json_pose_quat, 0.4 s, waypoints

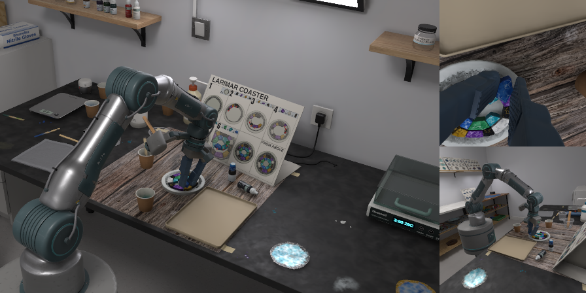R 576 -180 43, -19 18 -97, -68 69 26, 17. Base. Camera -878 -606 1034, 85 18 -49, 24 -97 5
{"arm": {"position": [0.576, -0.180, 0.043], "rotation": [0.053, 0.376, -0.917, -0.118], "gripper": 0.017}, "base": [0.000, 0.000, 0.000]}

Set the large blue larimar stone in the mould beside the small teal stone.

{"arm": {"position": [0.600, -0.147, 0.035], "rotation": [0.056, 0.498, -0.860, -0.095], "gripper": 0.014}}
